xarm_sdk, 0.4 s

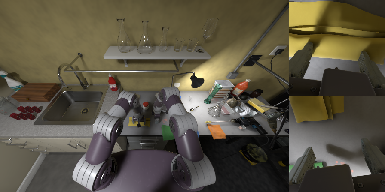R 488 -114 850, 0 0 -100, 100 0 0, 94. L 447 48 831, 1 0 -100, -12 -99 0, 92. Base. Head 0 48. Camera 22 -1 1694, 67 0 -74, 0 -100 0
right.set_servo_cartesian([488.4, -114.3, 850.5, -179.8, 0.0, 90.3])
right.set_gripper_position(846)
left.set_servo_cartesian([447.3, 48.1, 831.2, -179.9, -0.5, -6.6])
left.set_gripper_position(829)
base.move(0.0, 0.0, 0.0)
head.move(-0.1, 48.0)

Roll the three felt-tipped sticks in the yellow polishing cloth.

right.set_servo_cartesian([488.6, -114.3, 850.4, -179.8, 0.1, 90.3])
left.set_servo_cartesian([453.8, 48.7, 839.3, -180.1, -0.4, -9.6])
base.move(0.2, -0.1, 0.0)
